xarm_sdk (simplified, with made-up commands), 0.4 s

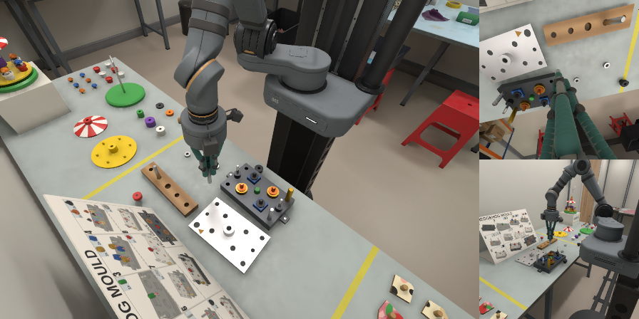R 447 -25 117, 1 -1 -100, 49 -87 1, 10. Base. Camera 694 293 657, -48 -41 -78, -67 74 3
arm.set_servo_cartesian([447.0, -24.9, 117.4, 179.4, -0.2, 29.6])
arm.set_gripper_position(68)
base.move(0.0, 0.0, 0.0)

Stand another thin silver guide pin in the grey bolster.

arm.set_servo_cartesian([403.2, 4.8, 103.6, 179.9, 0.1, 29.6])
arm.set_gripper_position(0)
base.move(0.0, -0.1, 0.0)
